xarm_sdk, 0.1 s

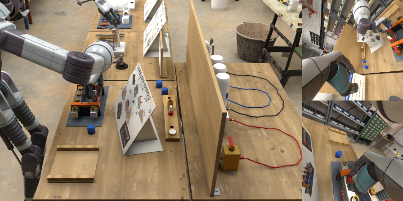R 464 -73 105, -1 0 -100, -64 -77 1, 20, tips 21 35 153, 30 76 155, 6 75 154. L 547 367 340, 45 13 -89, -54 83 -15, 36, tips 21 -30 153, 30 -86 154, 6 -86 154. Base. Camera 731 -1712 1185, 2 83 -56, 100 -2 1
right.set_servo_cartesian([464.0, -73.4, 105.3, 179.7, 0.3, -39.6])
right.set_gripper_position(143)
right.move_thumb(21.5, 35.0, 153.2)
right.move_index(29.9, 75.9, 154.5)
right.move_middle(5.8, 75.0, 154.4)
left.set_servo_cartesian([546.5, 366.8, 340.4, -170.5, 26.2, -142.7])
left.set_gripper_position(258)
left.move_thumb(21.3, -29.6, 152.9)
left.move_index(29.8, -85.9, 154.4)
left.move_middle(5.8, -86.1, 154.4)
base.move(0.0, 0.0, 0.0)

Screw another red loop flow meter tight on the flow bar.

right.set_servo_cartesian([463.4, -74.2, 105.3, 179.7, 0.3, -54.6])
right.set_gripper_position(36)
right.move_thumb(22.4, 43.2, 151.3)
right.move_index(29.7, 69.8, 152.8)
right.move_middle(5.8, 72.2, 153.1)
left.set_servo_cartesian([546.5, 366.7, 340.5, -170.4, 26.2, -142.7])
left.move_thumb(21.2, -29.7, 152.9)
left.move_index(30.0, -86.5, 154.4)
left.move_middle(6.0, -86.7, 154.3)
base.move(0.0, 0.1, 0.0)
